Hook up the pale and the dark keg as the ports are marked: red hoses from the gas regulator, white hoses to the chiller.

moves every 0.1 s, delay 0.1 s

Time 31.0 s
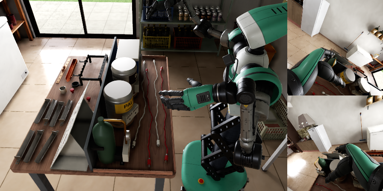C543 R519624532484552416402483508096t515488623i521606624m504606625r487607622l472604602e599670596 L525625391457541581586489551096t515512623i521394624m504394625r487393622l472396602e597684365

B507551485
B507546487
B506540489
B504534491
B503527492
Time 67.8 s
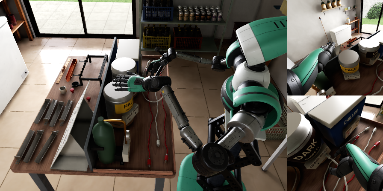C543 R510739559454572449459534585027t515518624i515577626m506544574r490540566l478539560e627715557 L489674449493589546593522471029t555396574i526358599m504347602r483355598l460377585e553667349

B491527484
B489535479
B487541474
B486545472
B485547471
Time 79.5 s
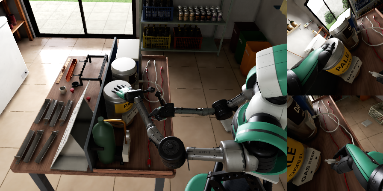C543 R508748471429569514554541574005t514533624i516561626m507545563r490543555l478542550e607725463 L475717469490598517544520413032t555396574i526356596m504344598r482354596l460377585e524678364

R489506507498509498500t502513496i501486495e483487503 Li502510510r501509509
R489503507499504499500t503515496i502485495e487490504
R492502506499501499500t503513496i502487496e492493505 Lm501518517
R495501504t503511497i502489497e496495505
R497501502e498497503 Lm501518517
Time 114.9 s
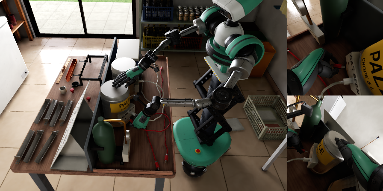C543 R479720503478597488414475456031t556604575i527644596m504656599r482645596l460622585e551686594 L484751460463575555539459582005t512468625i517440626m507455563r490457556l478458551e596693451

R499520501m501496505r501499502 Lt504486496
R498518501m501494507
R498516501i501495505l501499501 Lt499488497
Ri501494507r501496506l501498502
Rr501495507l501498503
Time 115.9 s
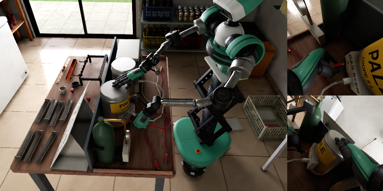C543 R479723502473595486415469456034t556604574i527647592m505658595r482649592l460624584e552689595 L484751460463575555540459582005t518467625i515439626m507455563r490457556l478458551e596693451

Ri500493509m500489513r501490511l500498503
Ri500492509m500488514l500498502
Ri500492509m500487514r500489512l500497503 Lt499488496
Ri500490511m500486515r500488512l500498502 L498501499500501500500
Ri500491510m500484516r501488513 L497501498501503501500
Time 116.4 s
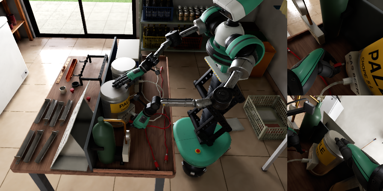C543 R479722502472595486416469456032t556604574i527646594m505657598r482647594l460622586e551689595 L484751460463575555540459582005t518467625i515439626m507455563r490457556l478458551e596693451

Ri500491510r501488512 L496500498501505501500
Ri500490511m500484516r501488512 L496500498501506501500
Rm500484516 L496500499501506501500
Rm500484516l500500499 L496500498501505501500
Rm500483516l500500498 L496500498501505501500
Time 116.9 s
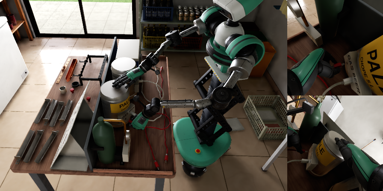C543 R479721502472595486416468456030t556604574i527644597m504655600r482645597l460621588e551689595 L483751460466573559547459578005t517467625i515439626m507455563r490457556l478458551e595693452

Ri500491509l500501497 L496500498501506502500
Rm500483516r501489511l499502496 L494500500501505501500
Ri500492508l499503495 L492501503501504501500
Rm500483516l499503494 L490500504t498488497i502513496
Ri500491509m500482516l499504493 L492500503
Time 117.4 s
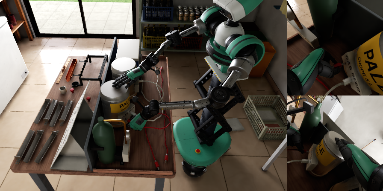C543 R478721502472595486416468456030t556604574i527644597m504654601r482645597l460621588e551689595 L481750460470571564555458572005t517467625i515439626m507455563r490457556l478458551e593694454

Rl500503495 L494500503
Rm500482517l500501498 Lt500488496
Rr501488511l500501499 Lt501485495i503516495
Rm501481517 Lt502483494i503518494
Rl500501498 Lt502481494i504520493
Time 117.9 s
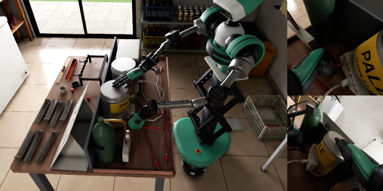C543 R479721502472595486416468456030t556604574i526644597m504654601r482645597l460622586e551689595 L479751461470571564555458572005t515467625i515439626m507455563r490457556l478458551e591694455

Rl500502498 Lt502480493i504522492
Rm501481517r502489511l500500499 Lt502478492i504524490
Rl500499501 Lt502478492i502525490
Ri501491508m501481517 Lt503475491i503528488
R504519501 L497499503500501499500t503471487i501533483
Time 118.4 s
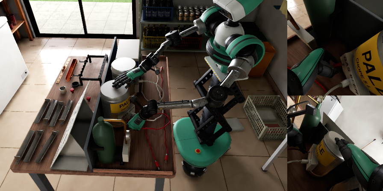C543 R478721502471595486416468456030t556604574i526643597m504654601r482645598l460623584e551689595 L479751461470571563555458573004t516466624i521439627m507455563r490457556l478458551e591694455

R506519498m501480517r502489511 L497498504499501499500t503470486i498534482
L498499501498500498500t506469486i505533484
R505519499i501491509
Rm502480518 L498500501499499498500
Ri502491509m503480518r504489511 L498500501499499498500
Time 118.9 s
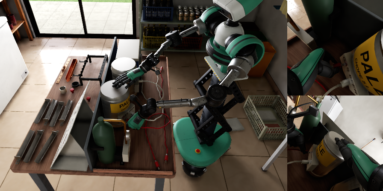C543 R479721501471595486415468457029t556604574i526643597m503654601r481645597l460623585e552689594 L479750461472573562554459573004t514466624i516439626m507455563r490457556l478458551e590693456

L498500501499500498500
L498500501499500498500
Rm503479518 L496500502
Ri503492509m504479518r505489511 L494500505
L493500507
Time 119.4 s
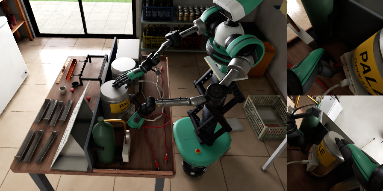C543 R479721501471595486415468458030t556604574i526643597m503654601r481645597l460623585e552689594 L479750461474575560552459575004t515466624i516439626m507455563r490457556l478458551e589692457

Ri503492508 L492500509
Ri503493507m504479518 L492500508
hold
Ri504492507m505479519r505489510 L495500505
Rr506489510 Lt507469486
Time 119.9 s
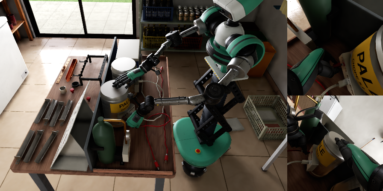C543 R479721501471595486415468458029t556604574i526643597m503654601r481645598l460623585e552689594 L478750462474576560551458575004t515466624i515439626m507455563r490457556l478458551e588692458

Rm505478519
Rm505479518
R505519499i503492508e500496495
R506519497e500494493 L494500506
R507519495m505479518e501495492 L493500507501501501500
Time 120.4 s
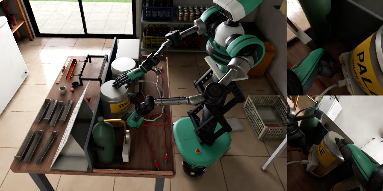C543 R479721501471595486415468459029t556604574i527642598m504654602r482644598l460623585e551688594 L478750463474576560551459575004t515466624i515439626m507455563r490457556l478458551e588692458

Ri503493507m505478518 L493500507
R507519496 L493500508
Rm506478518
hold
Rm507478518r506490510
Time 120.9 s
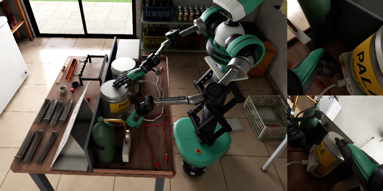C543 R479721501471595486414468460029t556604574i526642598m502653602r482644598l460623585e551687594 L477750463474576560552459575004t515465624i515439626m507455563r490457556l478458551e587692459

Ri503494506
Rm508478518r507490510 L494500506501502501500
L493501504501505502500
Rr507490510 L493501503502506502500
Ri503495506m509478518 L493500505
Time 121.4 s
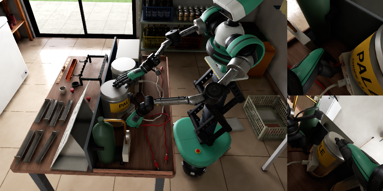C543 R479721501471595486414468460029t556604574i527642598m503653602r482644598l460623585e551687594 L477750463475575561554459574004t515465624i515439626m507455563r490457556l478458551e587692459

L494499506
Rr507490509 L494500508
Ri504495505m509478518
Rr507491509 L493501509
Rm510478518 L492501508
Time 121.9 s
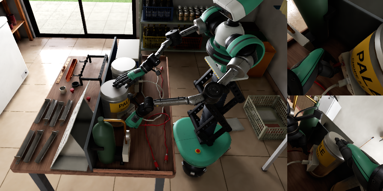C543 R479721501471595486414468460029t556604574i527643598m503653602r482644598l460623585e551687594 L477750463476575562556459572004t516465624i515439626m507455563r490457556l478458551e586692459

hold
Ri504496504r507491509 L492499507t504469486
L492499508
Ri503496504m510478519 L493499508
hold
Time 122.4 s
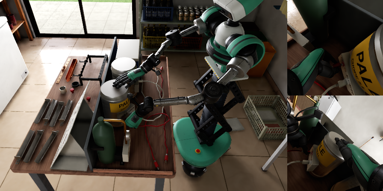C543 R479721501471595486414468461029t556604574i527643597m503654601r482645598l460623585e551687594 L477750463476575562556459572004t514465624i515439626m507455563r490457556l478458551e586692460

Rm511477519 L494500509
Rm511477519
hold
Ri503496504 L493500508
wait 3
Ri502496504m511476519
L493500509501502501500
L493500509502502502500
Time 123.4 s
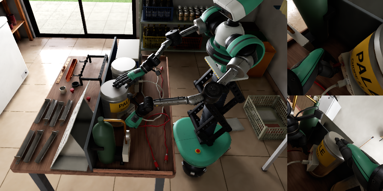C543 R479721501471595486414468461030t556604574i527643597m504654601r483645598l460623585e551687594 L477750463476575562556459572003t514465624i515438626m507455563r490457556l478458551e586692460

hold
Ri502497503 L493500510
L493501511
Rm512476519
L492501510
